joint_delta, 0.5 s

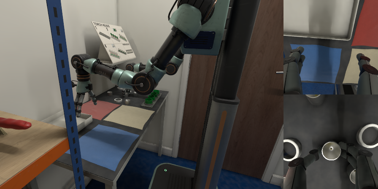R joints 17 6 73 6 -77 92, 563 -288 776, 22 -1 -97, -7 -100 -1, 38, tips 0 -27 146, 12 27 147, -12 28 147. L joints 25 0 82 0 -106 90, 544 238 875, 0 0 -100, 0 -100 0, 126, tips 0 75 145, 12 -74 147, -12 -74 147. Torso joints 780. Base. Camera 58 830 1216, 29 -89 -34, -95 -32 3

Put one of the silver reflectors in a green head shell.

R466501581500450498485t500507498i500495499m500495499 L500500501500500500500
